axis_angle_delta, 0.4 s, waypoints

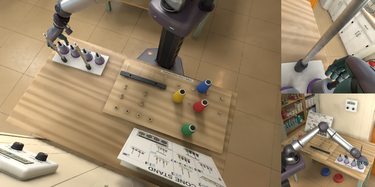R 616 -361 64, 0 -1 -100, 93 -36 0, 52, tips 15 13 125, 21 80 126, 3 80 126, -12 78 122, -28 81 109. Base. Camera 764 361 871, -27 -20 -94, -65 76 2

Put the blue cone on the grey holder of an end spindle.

position: -0.1 0.2 2.3; rotation: 0.07 0.14 0.99 0.5; gripper: 5.1; thumb: 0.0 0.1 0.0; index: 0.0 0.0 0.0; middle: 0.1 0.0 0.0; ring: 0.0 0.2 0.0; little: 0.0 0.1 0.0
base: 0.0 0.0 0.0
